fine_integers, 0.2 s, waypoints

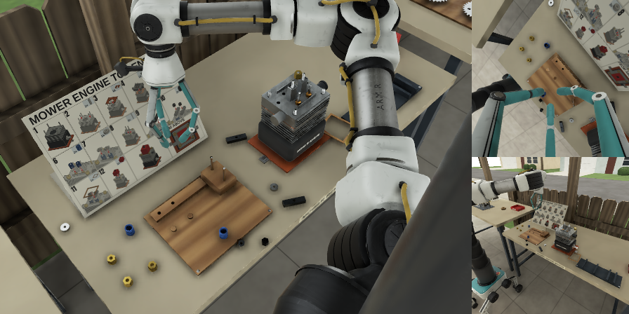R 529 -303 274, -17 18 -97, 18 -96 -21, 29, tips 0 -20 200, 18 10 200, -18 11 200. Base. Camera 8 102 1024, 40 -48 -79, -77 -64 0
52884,-30281,27443,-29236,-2849,2229,2876,0,-2042,19953,1817,1043,19973,-1808,1060,19974,0,0,0

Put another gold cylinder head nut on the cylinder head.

52164,-26906,24370,-29381,-3889,1831,3154,0,-2240,19953,1878,1103,19977,-1908,1159,19975,0,-15,1
